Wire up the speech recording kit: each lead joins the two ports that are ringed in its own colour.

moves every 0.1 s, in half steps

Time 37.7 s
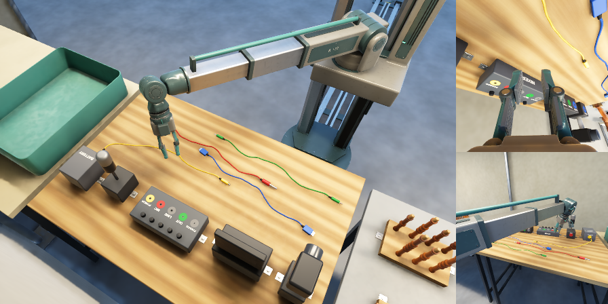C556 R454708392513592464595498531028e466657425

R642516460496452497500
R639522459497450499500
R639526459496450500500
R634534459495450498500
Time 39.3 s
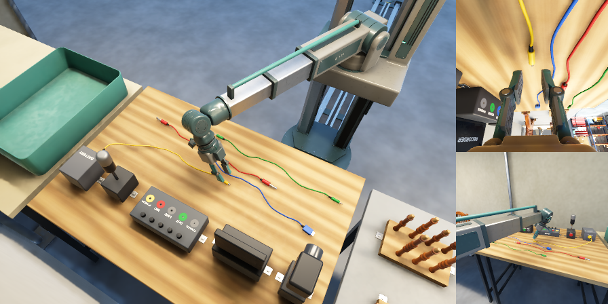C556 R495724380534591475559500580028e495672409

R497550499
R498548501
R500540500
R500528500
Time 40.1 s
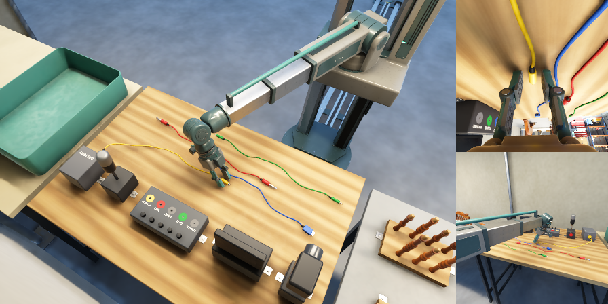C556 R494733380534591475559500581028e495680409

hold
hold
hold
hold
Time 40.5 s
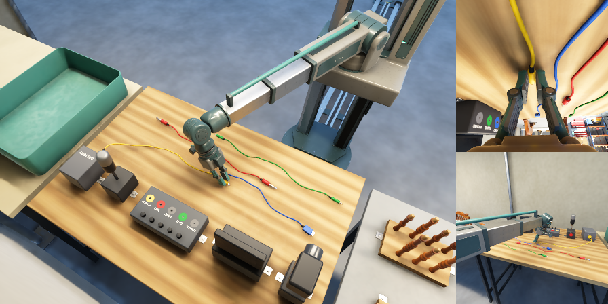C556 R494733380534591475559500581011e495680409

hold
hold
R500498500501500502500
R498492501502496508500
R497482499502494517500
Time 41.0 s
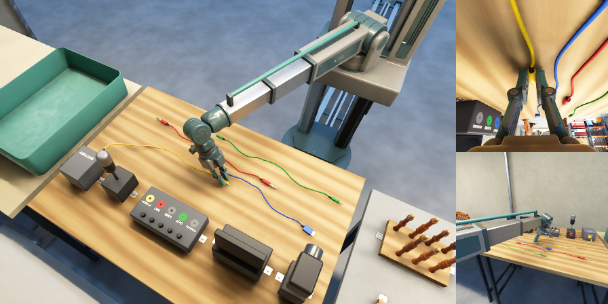C556 R494733381534591476558500581011e495680409

R493464499505488527500
R487450498505484536500
R478438493508482541500
R468434490508480545500
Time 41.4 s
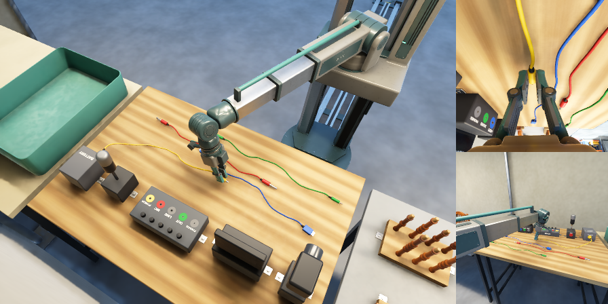C556 R493727380521596480553506585011e501671407

R459436486508480545500
R452440482508480545500
R447446480508480545500
R441452477508480545500
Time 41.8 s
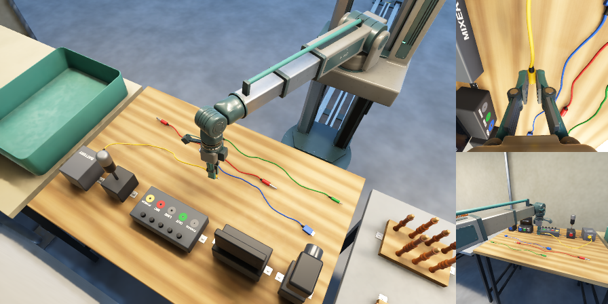C556 R486717378499599485540514591011e507661402

R438458476509480547500
R432460474509482547500
R432466474508482545500
R430470474508480545500
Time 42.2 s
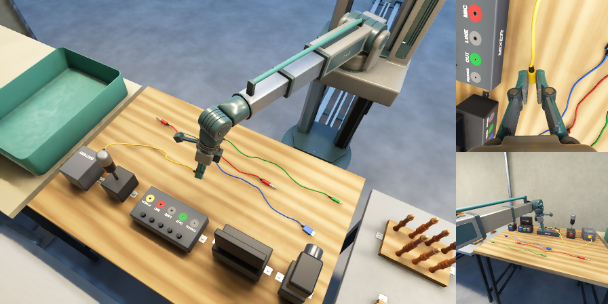C556 R475709373472595489524518595011e509657397

R429476472508480545500
R427478473508480545500
R426482471508480545500
R426486471509480547500
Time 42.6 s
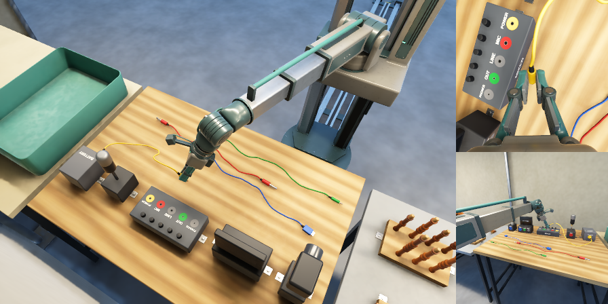C556 R463705369450586489508518598011e509659393

R426490471509480547500
R426494471508480545500
R427500473508480545500
R427506473508480545500
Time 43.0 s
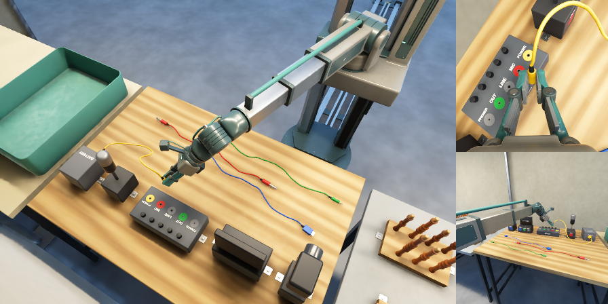C556 R452704365433573486495514599011e508665390

R430512474508480545500
R436518477508480545500
R448518482506482542500
R464518487506484537500
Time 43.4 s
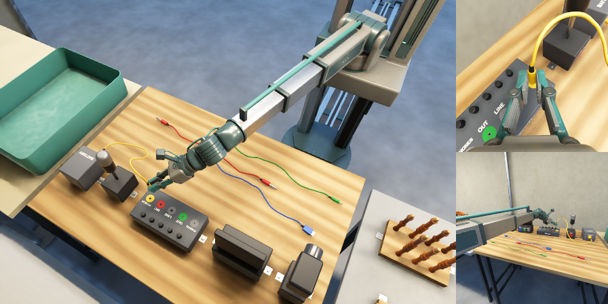C556 R440706361418555481481506598011e505676389

R480512492505488527500
hold
R497502499501496506500
R498500501
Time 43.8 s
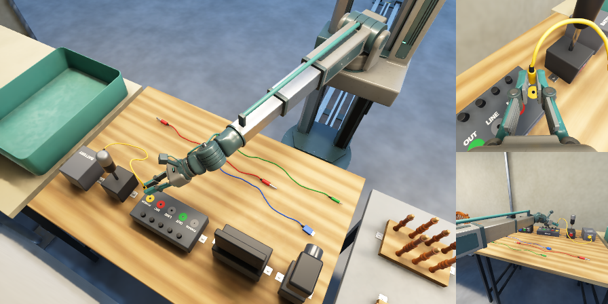C556 R437708359413543477474500597011e505682390

hold
hold
hold
R500520500
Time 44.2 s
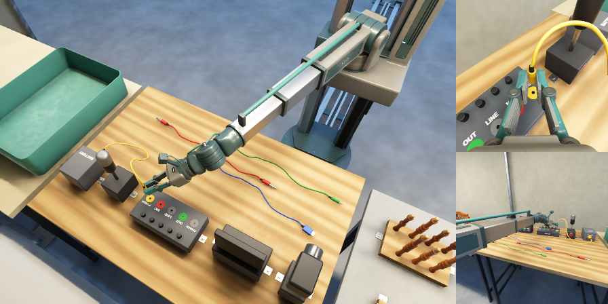C556 R437708359413543476474500596011e505682390

R500540500501500502500
R499554498
R499552498
R500544500
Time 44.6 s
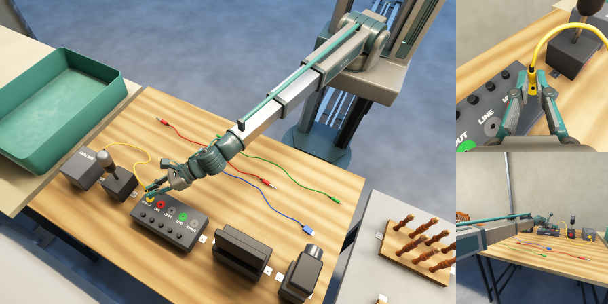C556 R437715359412542476474500596011e505689390

R500538500
R500536500
R502536499
R500534500
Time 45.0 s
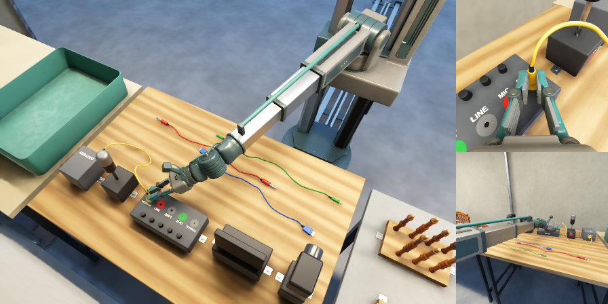C556 R437719359412541476473499596011e505694390

R500528500
R499510498
R499498498
R499496498
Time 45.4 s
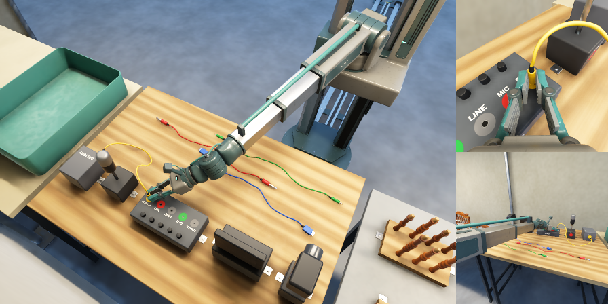C556 R437720360412540476474499596011e505694390

hold
hold
hold
R499496498500500500517
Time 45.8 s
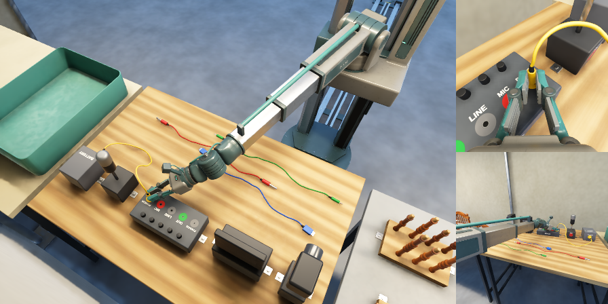C556 R437720359412542477474499597011e505693390

hold
hold
hold
hold
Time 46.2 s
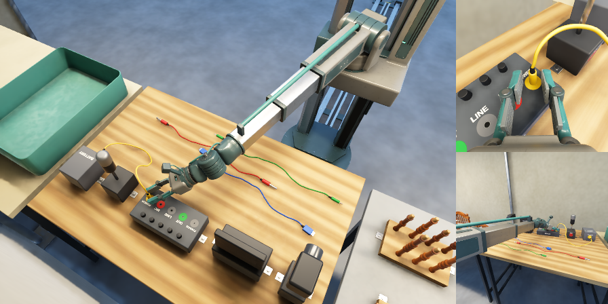C556 R437720359412542476474499596028e505693390

hold
R503498501
R506498503
R514494506495502498500
R522490511489506497500
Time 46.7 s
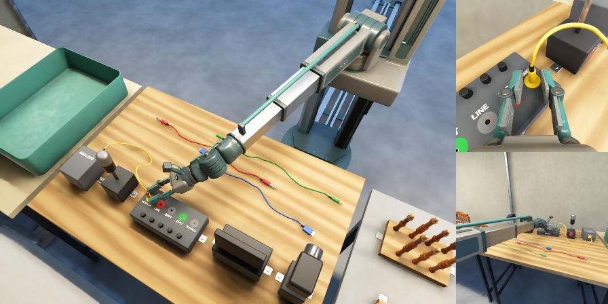C556 R438719360412542476474501597028e505693390

R526484516481510494500
R528482524475516491500
R528482528468522487500
R524484533463526485500
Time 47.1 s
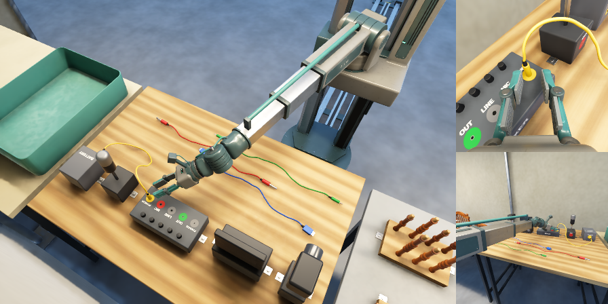C556 R442716364413544478484516597028e510690393

R520486535463528485500
R518488538463528485500
R514488540463528485500
R512488541463528485500
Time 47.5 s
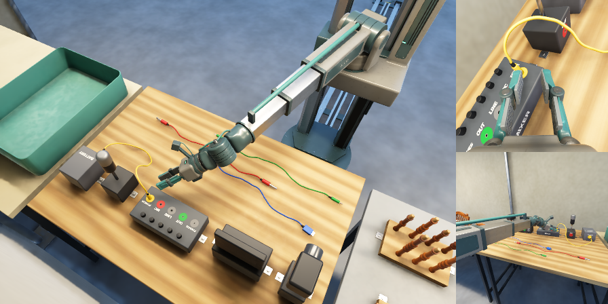C556 R445714370413547482501537593028e512686396

R508488541463530485500
R506490542463530485500
R504492543464532487500
R503492544464532487500
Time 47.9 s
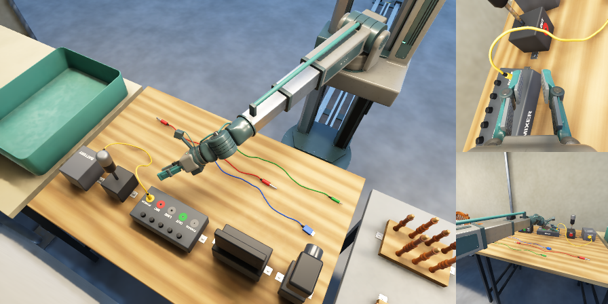C556 R446713377415550487520555581028e513683400

R503492544465532489500
R501492545463532490500
R501494545463532490500
R500494543463532490500
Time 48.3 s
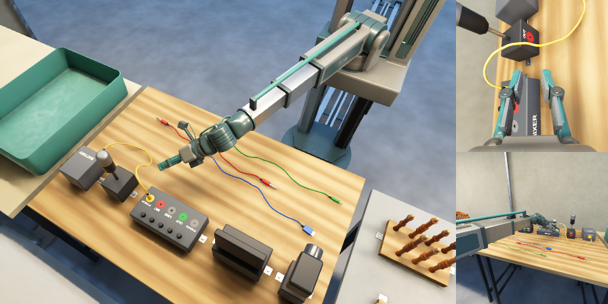C556 R447712384416553492537568563028e513680405

R498494544465534489500
R496494545465534489500
R496496545465534489500
R496498545466534491500
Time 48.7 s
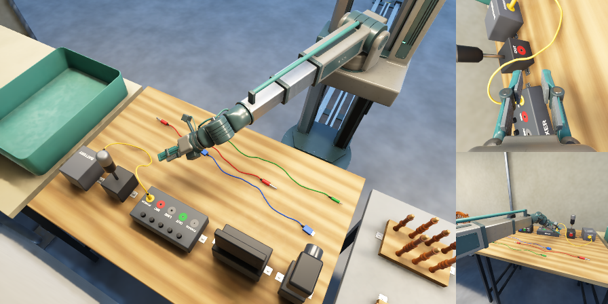C556 R446711391418557496551576540028e512678409

R495498543466536491500
R495498543466536491500
R494496544466536491500
R495496546467536493500
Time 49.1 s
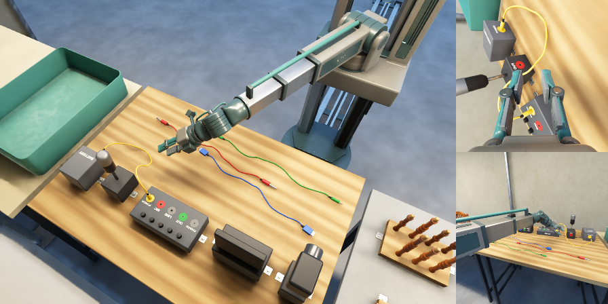C556 R445710398421561501561578513028e510675413

R494496544467536493500
R494498544467538493500
R494500544467538493500
R494500544468538494500
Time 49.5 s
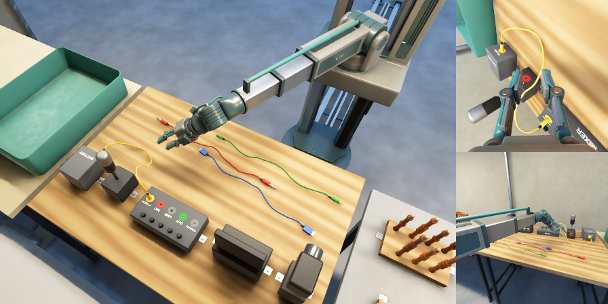C556 R444710405424565505564576488028e508673417

R493500542468538494500
R491500543468540494500
R492500545469540493500
R492502545469540493500
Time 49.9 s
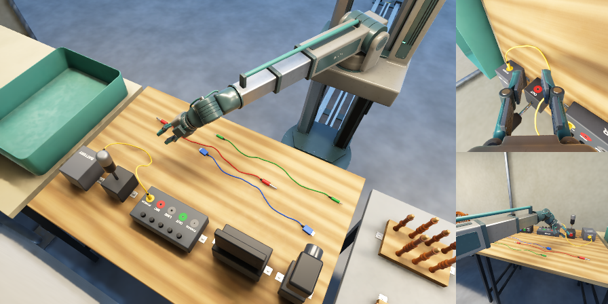C556 R443710413428569510560568458028e505671421

R493502542470540495500
R491502543470540495500
R491502543471540497500
R491502543471540497500
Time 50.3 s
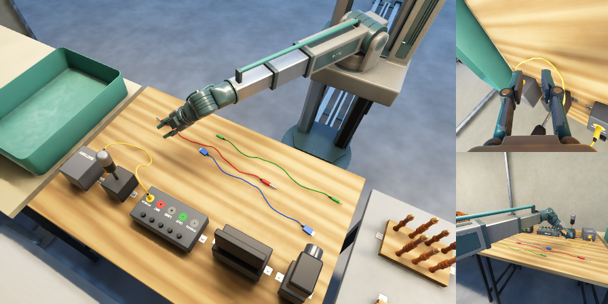C556 R442710419432572513551559437028e501670425

R491502543471542497500
R488504542471542497500
R488504542471542497500
R490506541473542496500
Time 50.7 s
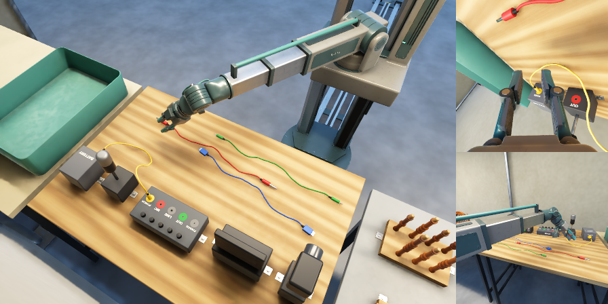C556 R440711427438576517532545416028e497668429

R491506543473544496500
R489508544473544496500
R488508542476544497500
R490508541476544497500
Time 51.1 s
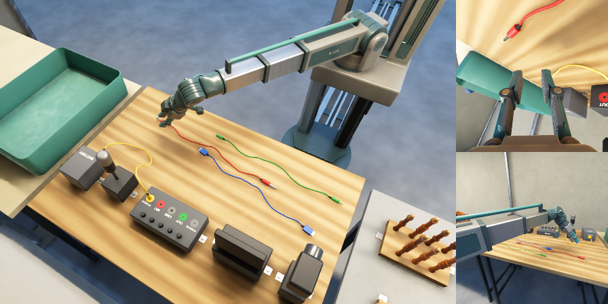C556 R438712434444580520510531405028e493667434

R490510541476544497500
R490512541476544497500
R489514540478544498500
R489516540478544498500
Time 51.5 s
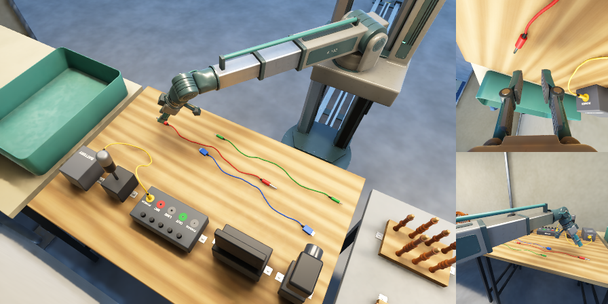C556 R436714441450584522486518403028e488667438

R488518538478544498500
R490520537480546497500
R491524534480546497500
R492528529482546496500
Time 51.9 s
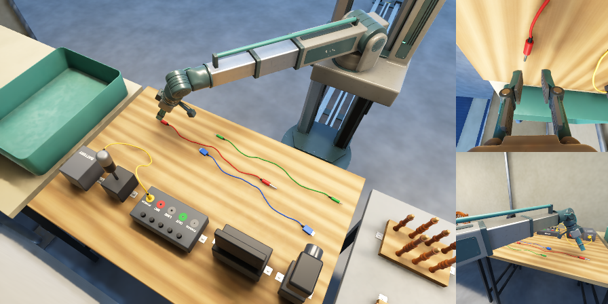C556 R435717446458587524462507408028e482668442

R495528521482542496500
R498526513485536497500
R498518505489528497500
R499510503492518497500
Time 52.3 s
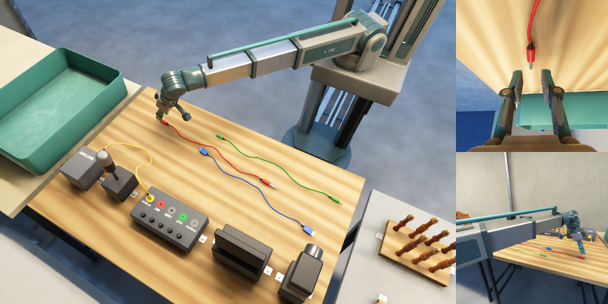C556 R434721449465590525444501417028e478670444

R500504500496510497500
R500502500
R500500500500502500500
hold
R500500500
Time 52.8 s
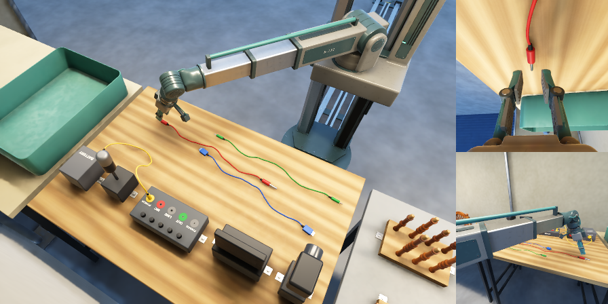C556 R434722449466591525441500419028e477670444

hold
R500502500
R500514500
R500530500
R500544500
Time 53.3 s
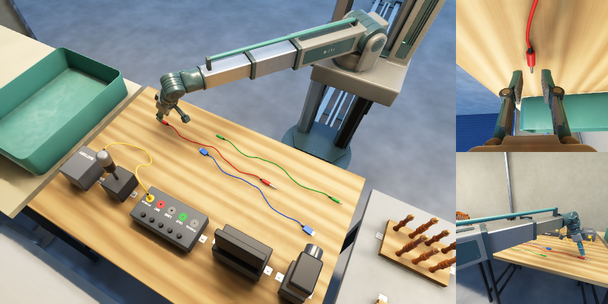C556 R434724449466591525442500419028e477672444

R500550500
R501548502
R500540500
R500528500
